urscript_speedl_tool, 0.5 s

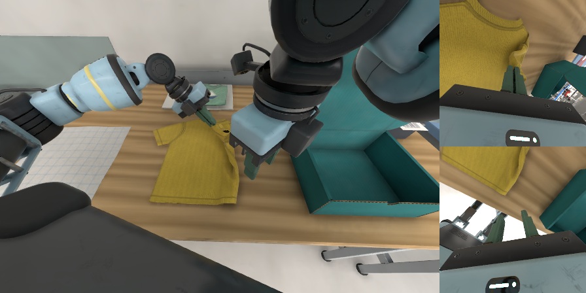R 69 217 144, 0 100 1, 76 -1 65, 36. L -28 336 391, 60 80 -5, 80 -60 -6, 2. Base. Head 20 50. Camera 400, 0 77 64, 100 0 0

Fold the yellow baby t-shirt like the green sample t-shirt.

speedl(in_tool([0.000, 0.000, 0.000, 0.00, 0.00, 0.00]), a=5) # right
rq_move(172) # right
speedl(in_tool([0.000, -0.061, 0.006, -0.19, 0.01, -0.01]), a=5) # left
rq_move(254) # left
set_base([0.000, 0.000, 0.000])
set_head([0.00, 0.00])
